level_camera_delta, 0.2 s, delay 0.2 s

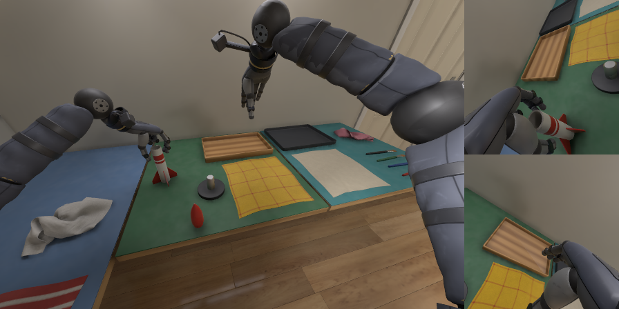R 51 147 494, 0 100 0, -9 0 100, 96, tips 15 -12 123, 21 106 124, 4 106 125, -13 107 122, -28 104 102. L -267 298 466, 0 100 0, -56 0 -83, 51, tips 15 -13 125, 24 -80 125, 6 -80 125, -10 -40 66, -22 -39 60. Base. Head -5 33. Camera 1225, 0 54 84, 100 0 0

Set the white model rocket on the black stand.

R500500500 L500499501500500500487t500490499i500508500m500508500r500500500l500500500 B500500500 E500499
